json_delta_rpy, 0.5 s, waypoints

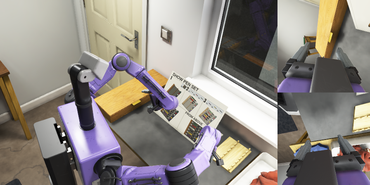R 496 -256 170, 0 0 -100, 97 23 0, 92. L 477 264 168, -20 85 -50, 11 -49 -87, 94. Base. Camera -117 -810 1309, 34 67 -66, 89 -45 0

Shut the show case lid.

{"done": true}
